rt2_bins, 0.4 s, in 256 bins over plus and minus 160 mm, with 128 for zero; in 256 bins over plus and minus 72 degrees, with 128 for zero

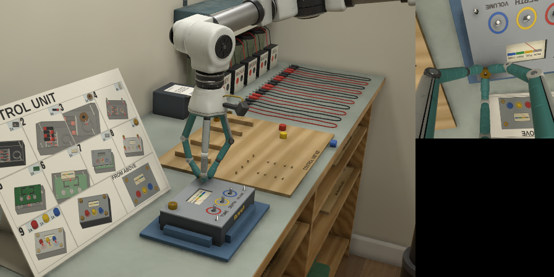R 500 131 69, 0 0 -100, 63 78 0, 12, tips 0 -10 199, 10 7 199, -12 8 199. Base. Camera 45 1179 616, 37 -85 -37, -91 -41 5

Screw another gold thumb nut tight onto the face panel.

0 130 129 128 128 128 38 255 128 128 128 127 127 127 128 128 128 128 128 128
